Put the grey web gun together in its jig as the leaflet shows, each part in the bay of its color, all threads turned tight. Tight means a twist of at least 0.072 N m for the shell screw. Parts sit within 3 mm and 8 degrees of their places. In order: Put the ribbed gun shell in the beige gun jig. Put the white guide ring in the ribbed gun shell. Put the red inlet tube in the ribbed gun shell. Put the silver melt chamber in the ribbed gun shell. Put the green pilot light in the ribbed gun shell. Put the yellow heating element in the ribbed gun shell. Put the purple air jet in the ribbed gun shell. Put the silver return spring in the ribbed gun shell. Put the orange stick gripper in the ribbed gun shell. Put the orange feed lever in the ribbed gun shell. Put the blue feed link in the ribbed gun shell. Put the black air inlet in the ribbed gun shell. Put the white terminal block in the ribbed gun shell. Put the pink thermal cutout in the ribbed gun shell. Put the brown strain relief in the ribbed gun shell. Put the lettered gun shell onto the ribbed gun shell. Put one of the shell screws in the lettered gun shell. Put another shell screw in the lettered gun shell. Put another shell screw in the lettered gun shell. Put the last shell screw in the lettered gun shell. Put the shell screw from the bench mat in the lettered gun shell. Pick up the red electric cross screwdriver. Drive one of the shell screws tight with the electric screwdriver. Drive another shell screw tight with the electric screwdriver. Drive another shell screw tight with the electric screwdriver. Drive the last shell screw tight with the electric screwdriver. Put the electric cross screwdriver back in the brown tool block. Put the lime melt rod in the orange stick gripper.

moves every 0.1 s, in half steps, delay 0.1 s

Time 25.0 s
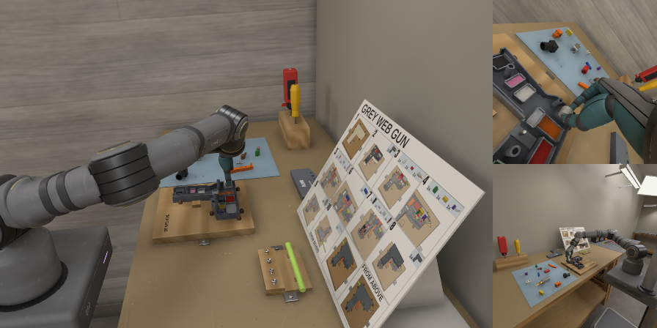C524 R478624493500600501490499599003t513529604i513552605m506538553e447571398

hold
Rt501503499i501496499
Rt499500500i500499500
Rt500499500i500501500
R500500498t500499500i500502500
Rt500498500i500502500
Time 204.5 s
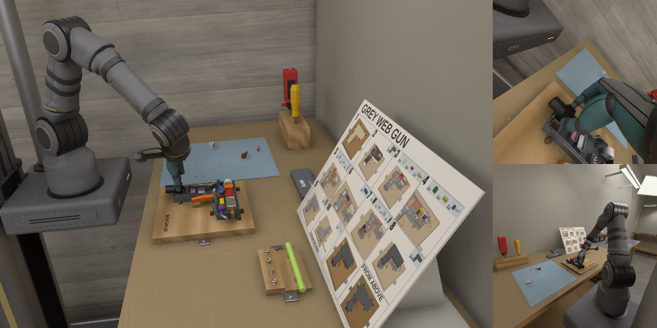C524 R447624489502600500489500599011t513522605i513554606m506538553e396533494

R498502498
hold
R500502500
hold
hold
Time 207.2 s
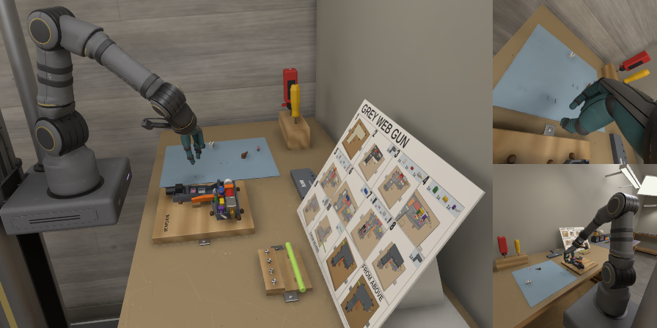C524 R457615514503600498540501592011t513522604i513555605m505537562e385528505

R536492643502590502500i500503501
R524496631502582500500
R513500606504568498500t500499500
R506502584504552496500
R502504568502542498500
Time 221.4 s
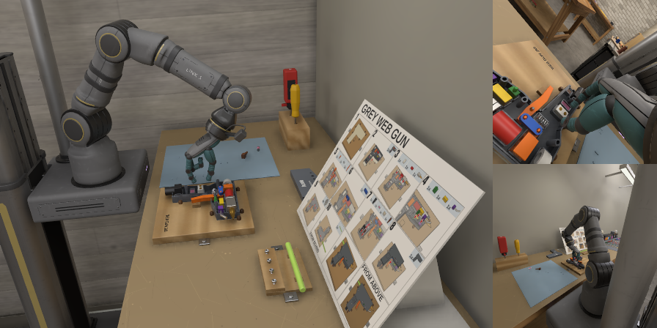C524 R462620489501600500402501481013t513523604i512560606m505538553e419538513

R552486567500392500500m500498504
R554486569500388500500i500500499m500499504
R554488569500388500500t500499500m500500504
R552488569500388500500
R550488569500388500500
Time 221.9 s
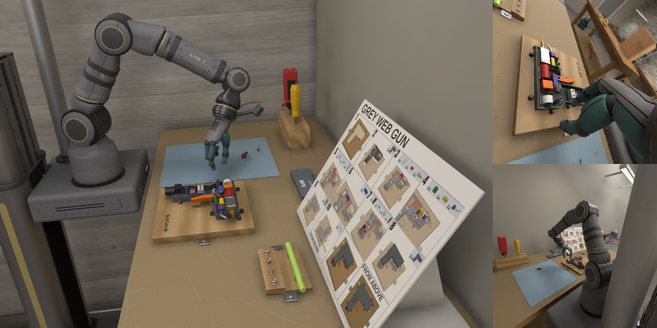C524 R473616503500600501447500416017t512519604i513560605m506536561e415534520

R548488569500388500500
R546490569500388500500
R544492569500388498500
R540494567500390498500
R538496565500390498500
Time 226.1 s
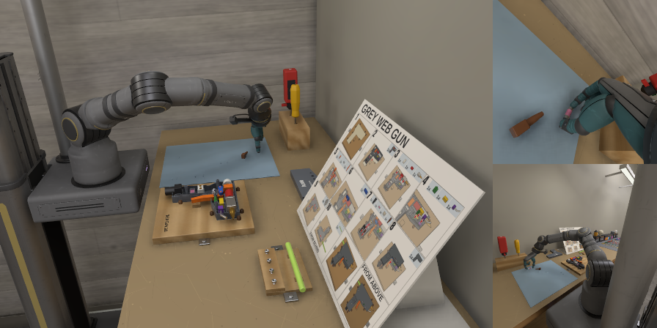C524 R498632565500600500504500600013t512521605i513557605m506537562e437566496

Rt500506500i500494500
R500502498t500503499i500496499
Rt501507498i501492498m500500498
Rm500500497
Rt501508498i502491498
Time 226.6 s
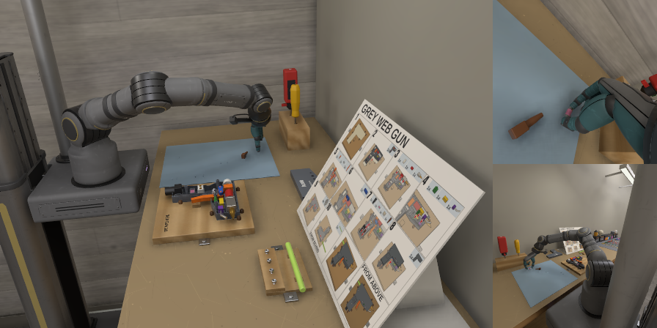C524 R498632565500600500504500600009t512524605i512556606m506537562e437566496

Rm500500497
Ri501491498
Rm500500497
hold
hold
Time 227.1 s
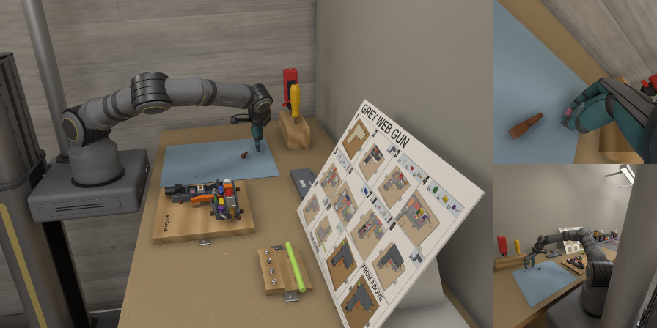C524 R498632565500600500504500600008t513525604i512556606m506537557e437566496

R500476498m500500498
R500448496
R498422488
R491418474
R480434437502498500500
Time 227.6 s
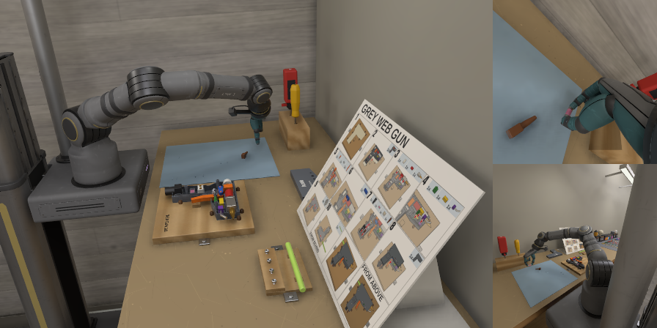C524 R498626565500600500504500600008t513525604i512555606m506537555e436563496

R467454397
R456468365
R452474353
R448478347e416492426
R450480347500498502500
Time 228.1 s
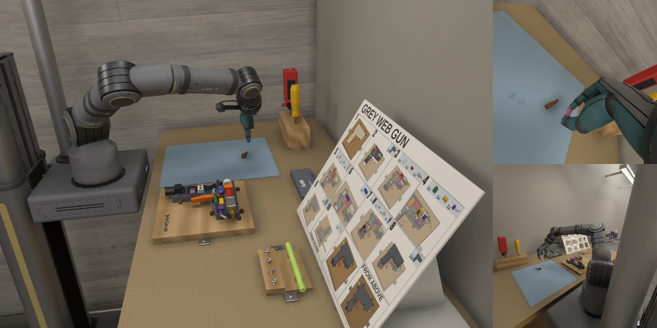C524 R490615541501600501503499600008t513525604i512555606m506537555e423557485

R450480345
R446484349502498502500t500507498m500500499
R432500368510494502500
R417518386516488502500
R403528393522484501500
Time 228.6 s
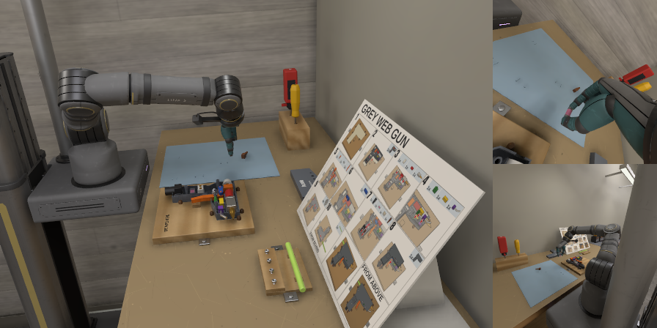C524 R478612511501600504501496600009t513525604i512555606m506537554e406557473

R399528389522484501500
R405526391522486501500
R415526400518488503500
R440532430512490504500
R467538459508494502500
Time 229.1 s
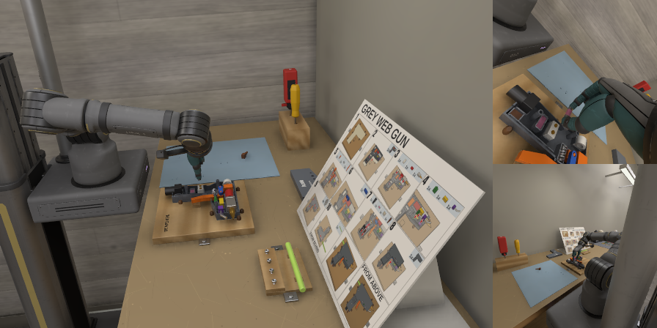C524 R458618490499598519491481598009t512525604i512555606m506537554e389565464

R488530484
hold
hold
hold
hold
R500506500498498502500
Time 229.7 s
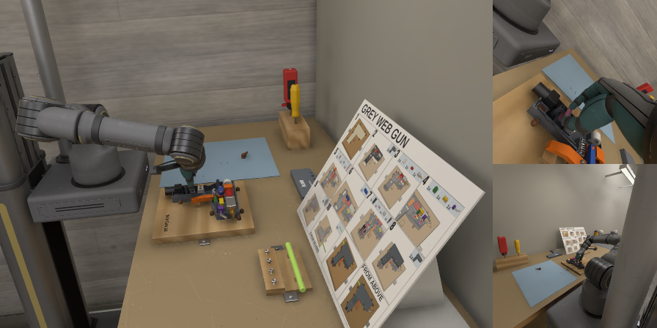C524 R455622487498598521490479597009t512525604i512555606m506537554e386568463

R500510500e502510496
R500512500
R500510502
R500508500
hold
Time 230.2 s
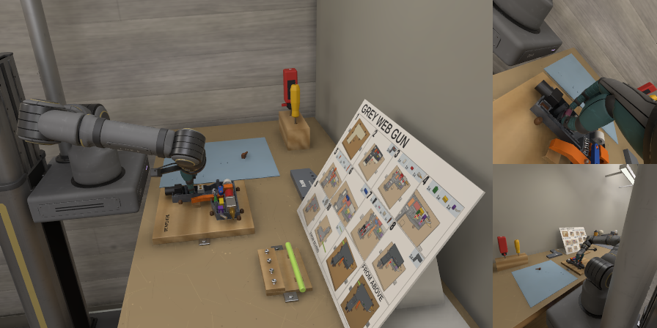C524 R455624487497598521489479597009t512525604i512555606m506537554e387569462

R502502498
R502502498
R502502498
hold
Rt499506499i501490497
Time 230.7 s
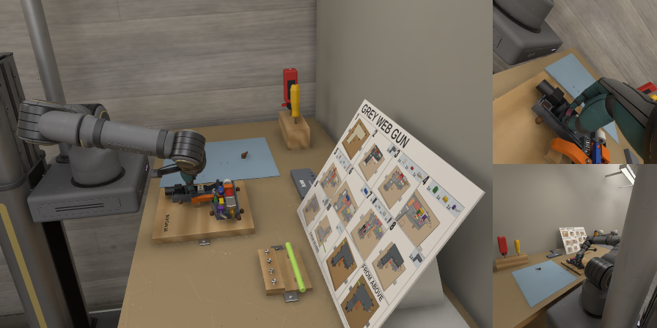C524 R455625486497598521489479597008t513525604i512555606m506537554e387570462

hold
hold
Rt500503499i501495499
Rt501500500i500500501
Rt500499500i500501500
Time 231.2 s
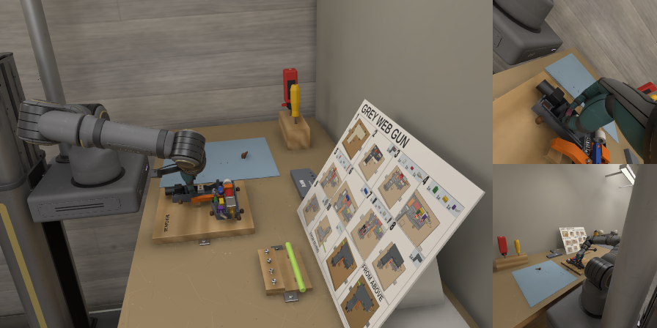C524 R455625486497598520489479597008t512526604i512556606m506537554e387570462

Rt500498500i500501500
Rt500496500i500501499
Rt500495500i500502499
Rt500493500i500503499
Rt500493501
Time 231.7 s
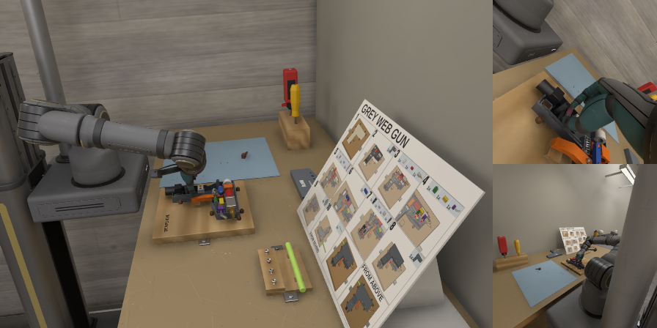C524 R455625486497598520489479597010t513526603i512559606m506537554e387570462

R500498502484500498500t500492501i500501500
R500494508458498495500t500491501
R500492510446498494500t500490501
hold
R500498504480500497500t500495501i500498500m499500509
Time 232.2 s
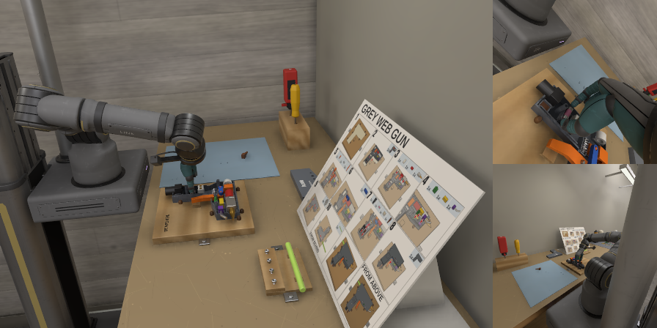C524 R455624487500600500488500599016t513520604i512561605m506537554e386563465

Rt500504500i501496499m499499508
Rt501510499i502492499m500500504
R502500500i501493499m500500498
hold
R502500496t500496501i500499500m500500502
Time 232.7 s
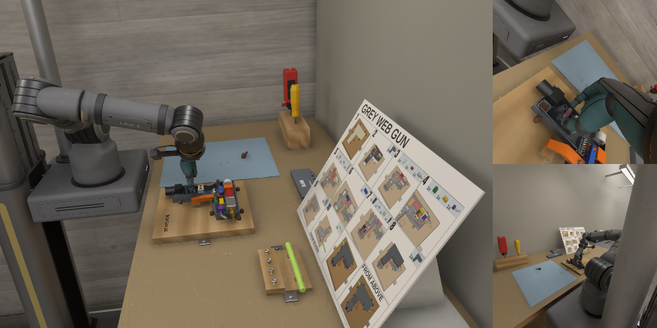C524 R455624487501600495488505599010t513525603i513559605m505536559e385559467

R502500494m500501503
R502500494t499495501i500499500
R502500494m500500502
Ri500497500
Ri500496500
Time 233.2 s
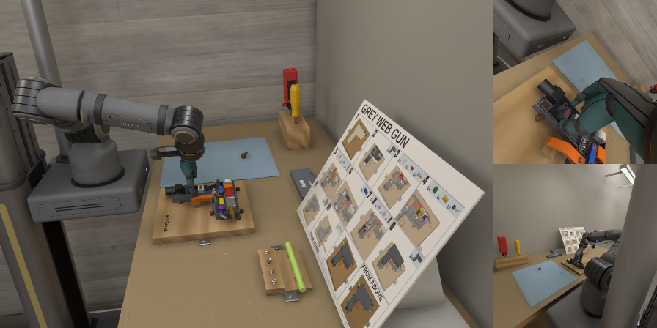C524 R455624486501600495488505599016t513520605i512562606m505537562e385560466

Ri500495499
R502502498i500494499
Ri501493499
Ri501492499
R502500498
R502496498i501491498
R502486498
R502472498i501490498
R502460496i501490498
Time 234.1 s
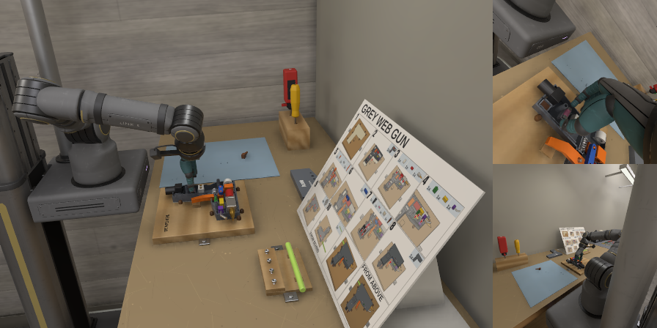C524 R455623486501600495488505599016t513520605i512561606m505536562e385559467

R500456498i500496499
R500466500i500504501
R500480502
Ri500504501
hold
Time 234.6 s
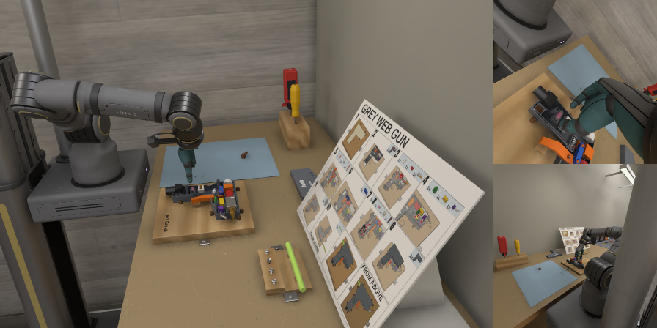C524 R455616486501600495488505599014t513520605i513556605m505536562e384557468

hold
R515494530500506500500t500498500i499503500
R530488561502512500500t500492500i499509500
R549482599502520500500t500490500i500510500
R560480624504526502500
R566482640504528500500
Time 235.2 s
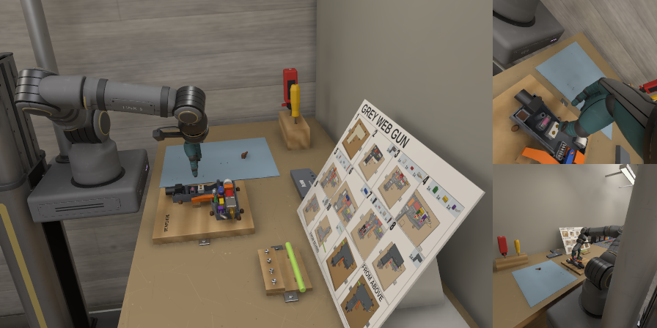C524 R459614494500600495494505600024t513514605i512565605m505536562e387555469

R568488648504530500500
R570498650504530498500
R570508650504530498500
R570520650504530498500
R568530646504530498500
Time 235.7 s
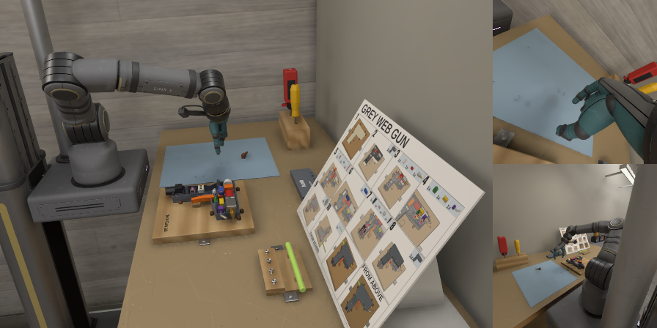C524 R472612521499600497512503599030t512510605i513568605m505536562e400549477

R566538638504528498500
R560544624504526498500
R543552589504518498500
R523556551
R511544522502506498500
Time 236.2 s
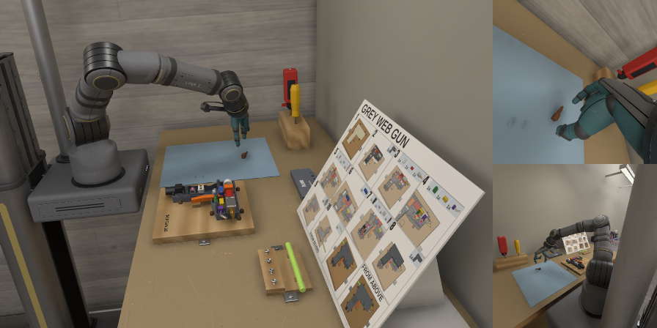C524 R486620551499600499533501594030t512510605i513568605m505536562e417548488

hold
hold
R500502498
hold
hold
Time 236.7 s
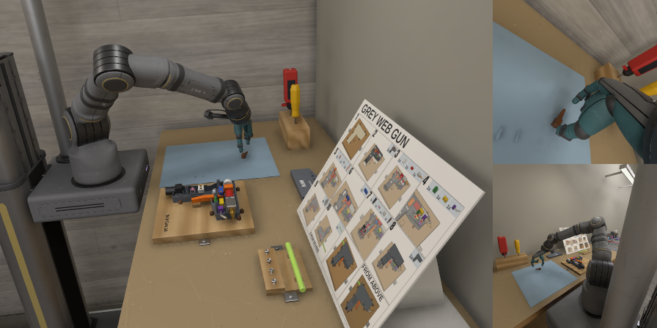C524 R488626554500600500535500594030t512510605i513568605m505536562e420550489

hold
R500514500
R500528500
R500536500
R500534500
R500524500
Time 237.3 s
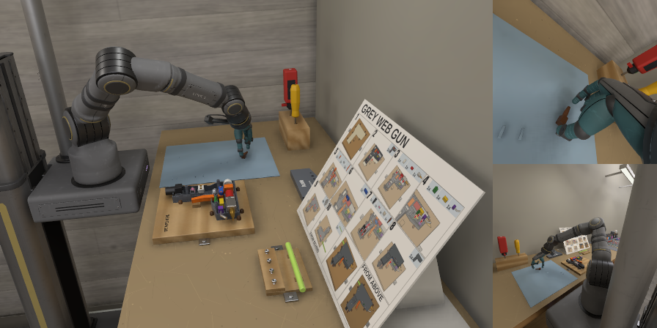C524 R488630554500600500535500594030t512510605i513568605m505536562e421551489

hold
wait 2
Rt500504500i500497500
Rt500506500i500495500
hold
Rt500505500i500495500
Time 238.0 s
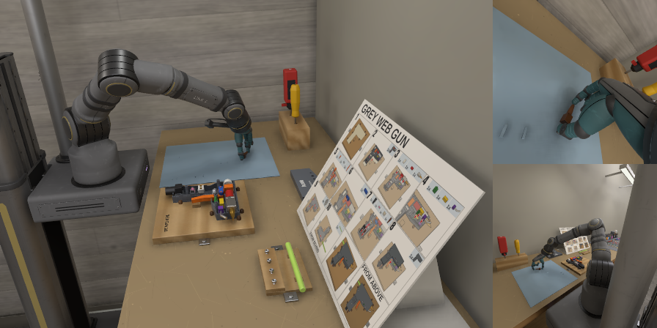C524 R488632554500600500535500594025t513513605i513566605m505536562e422552489

Rt500505500i500495500
Ri500495500
Rt500505500i500495500
Rt500503499i500497499
Rt501506499i501494499m500500498
Rm500500497
Rt501507499
Ri500494499m500500497
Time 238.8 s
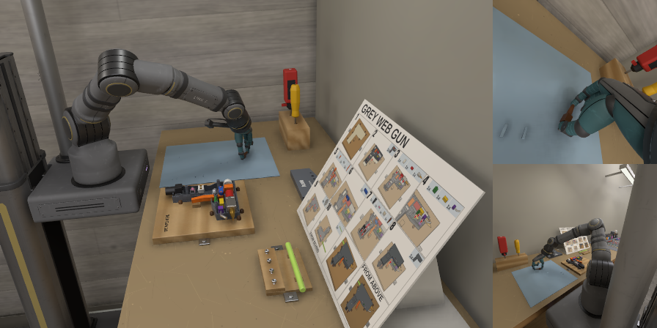C524 R488632554500600500535500594020t513516605i513561605m505536561e422552489

hold
hold
R502484498t500506499m500500498
R502472498
R502470500
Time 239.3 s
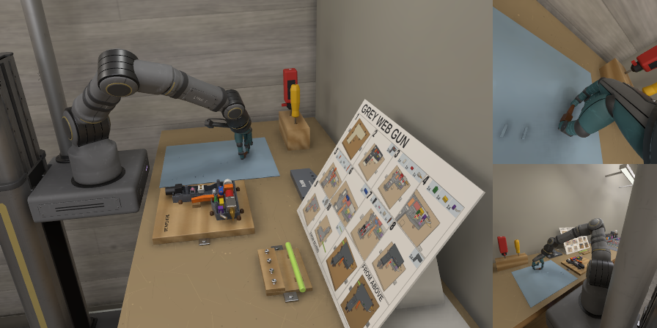C524 R487632554500600500535500594019t513517605i512561605m505536558e422552489

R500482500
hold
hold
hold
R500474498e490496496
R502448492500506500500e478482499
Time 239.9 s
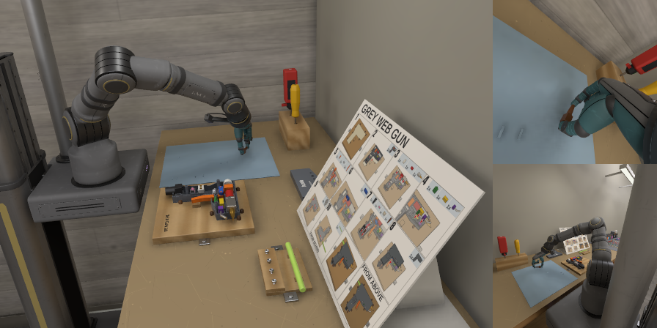C524 R488628554500600500535500594019t513517604i512561605m505536556e421550489

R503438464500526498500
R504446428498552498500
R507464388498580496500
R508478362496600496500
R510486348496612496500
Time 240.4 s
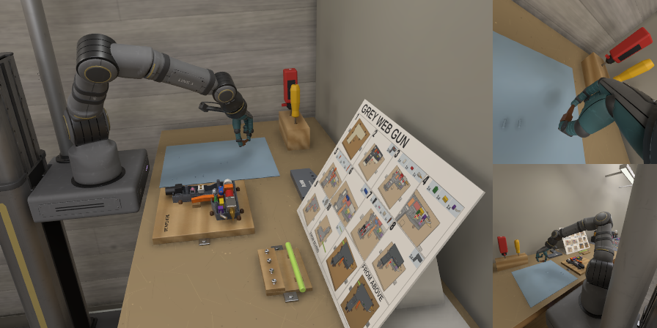C524 R488619544501600499557500582019t513517604i512561605m505536556e410542490

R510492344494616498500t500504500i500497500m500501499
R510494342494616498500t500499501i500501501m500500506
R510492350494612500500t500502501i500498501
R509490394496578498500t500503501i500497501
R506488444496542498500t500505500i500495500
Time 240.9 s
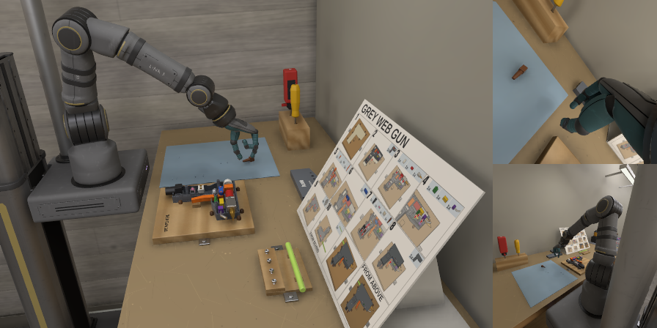C524 R490617515500600496597501523011t513522604i513556605m505536559e398530508

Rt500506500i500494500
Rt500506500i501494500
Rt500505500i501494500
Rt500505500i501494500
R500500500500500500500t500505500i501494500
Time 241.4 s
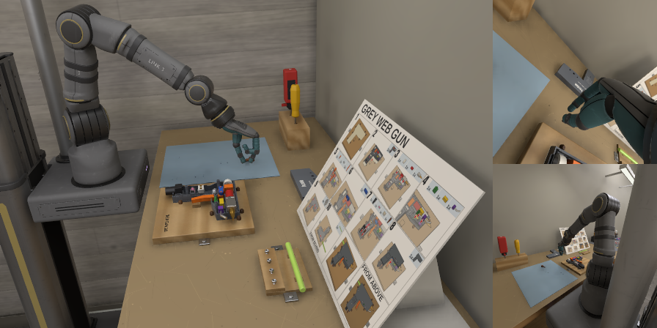C524 R490616505499600494600500496000t513530605i514548606m505536562e398529513

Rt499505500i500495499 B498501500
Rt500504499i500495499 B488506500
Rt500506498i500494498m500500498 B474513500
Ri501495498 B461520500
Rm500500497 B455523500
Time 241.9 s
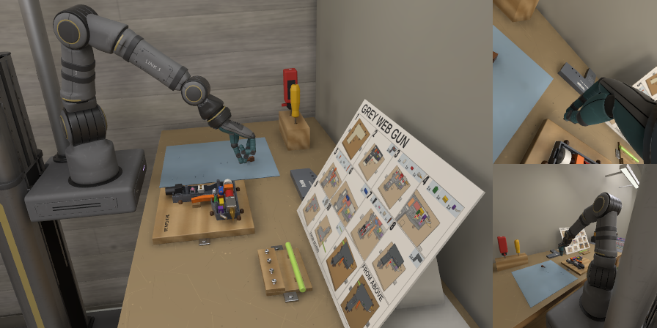C524 R486616506499600494600501496000t513534605i514543605m505536562e392529515

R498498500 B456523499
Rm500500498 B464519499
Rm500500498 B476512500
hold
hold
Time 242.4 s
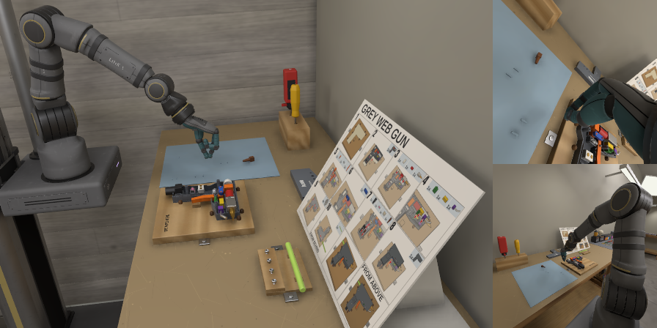C524 R463615515500600494600500496000t512535605i514543605m505536558e371529523

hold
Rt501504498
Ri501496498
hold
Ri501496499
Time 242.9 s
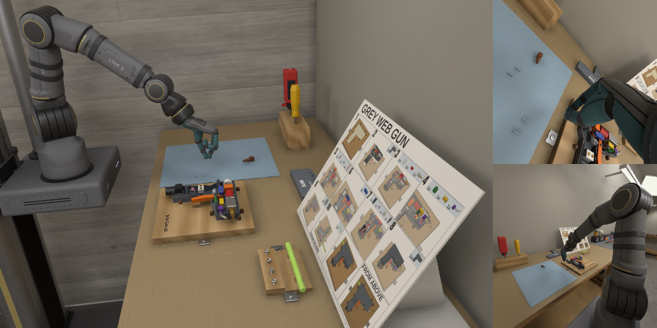C524 R464616515499600494600500496000t513534604i514543605m505536558e371529523

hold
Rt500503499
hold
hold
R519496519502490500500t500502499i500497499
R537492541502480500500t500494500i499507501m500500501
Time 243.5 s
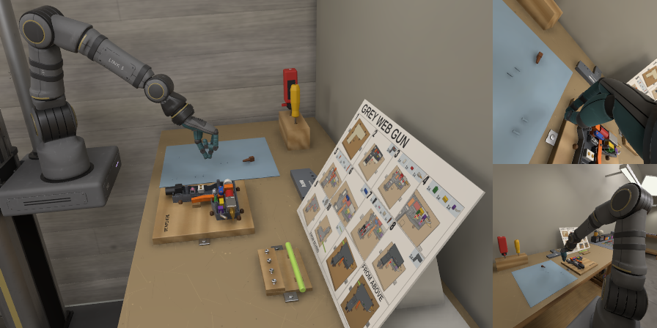C524 R464616515499600494600500496000t513534604i515543605m505536558e371529523

R562490568504468500500t500481501i498520502m500500504
R580492586506458500500t500476500i498527500m500500505
R591502597506452500500i499520499
R593516599506452500500
R585534592506456500500
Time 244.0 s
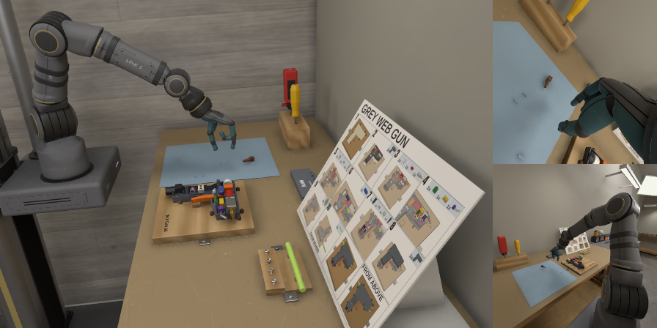C524 R474614526500600496599501515022t513516605i513564607m505536562e381533516

R572546578506462502500
R547554553504474500500
R527554529502486500500
R508540512
Rt500501501i500499500
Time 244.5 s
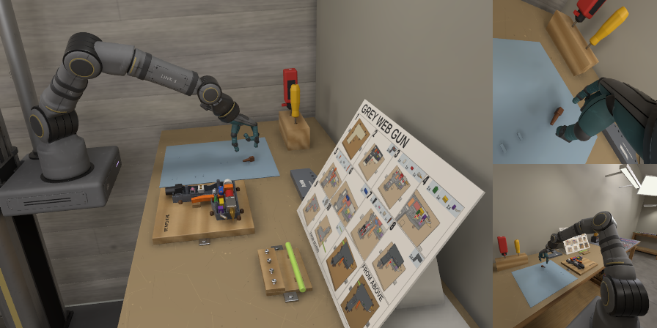C524 R489622542499600500591501541031t512509604i513570606m505536563e398546510

hold
hold
Rt500501500
hold
R502506498
R502520498500498498500
